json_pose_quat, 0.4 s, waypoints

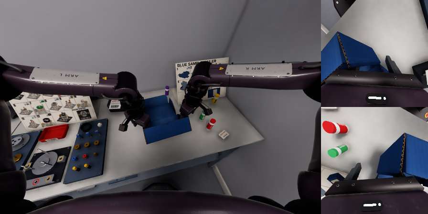R 494 -150 134, 7 0 -100, -64 76 -5, 81. L 423 102 129, 3 -4 -100, 48 88 -1, 67. Base. Head 0 49. Camera 134 0 625, 66 0 -76, 0 -100 0
{"right": {"position": [0.494, -0.150, 0.134], "rotation": [0.035, -0.344, 0.938, -0.013], "gripper": 0.081}, "left": {"position": [0.423, 0.102, 0.129], "rotation": [0.021, 0.246, 0.969, -0.013], "gripper": 0.067}, "base": [0.000, 0.000, 0.000], "head": [0.001, 0.852]}

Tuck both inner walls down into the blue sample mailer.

{"right": {"position": [0.473, -0.140, 0.128], "rotation": [0.029, -0.276, 0.961, 0.005], "gripper": 0.067}, "left": {"position": [0.419, 0.111, 0.128], "rotation": [0.020, 0.267, 0.963, -0.020], "gripper": 0.060}, "head": [-0.001, 0.850]}
